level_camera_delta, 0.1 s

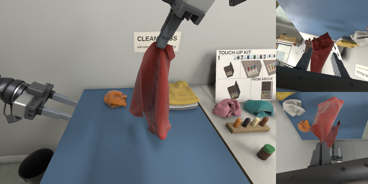R 57 87 335, -36 91 22, 7 26 -96, 2. L -207 282 308, 86 50 7, -8 0 100, 50. Base. Head -5 35. Camera 567, 0 57 82, 100 0 0

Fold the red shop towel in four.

R500500500500500500499 L500500500
